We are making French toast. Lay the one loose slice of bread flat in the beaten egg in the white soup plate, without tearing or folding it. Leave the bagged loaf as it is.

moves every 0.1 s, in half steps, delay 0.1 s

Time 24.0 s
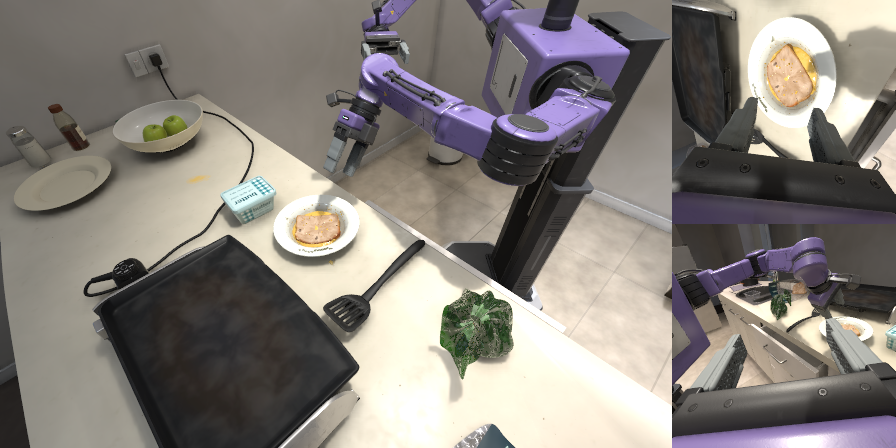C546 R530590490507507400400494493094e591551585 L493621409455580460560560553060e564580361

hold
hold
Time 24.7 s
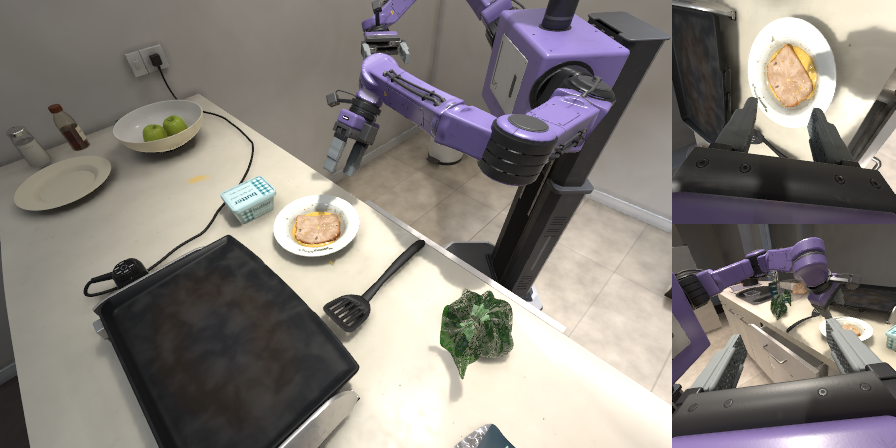C546 R530590490507507400400494493094e591551585 L493621409455580460560560553060e564580361

done
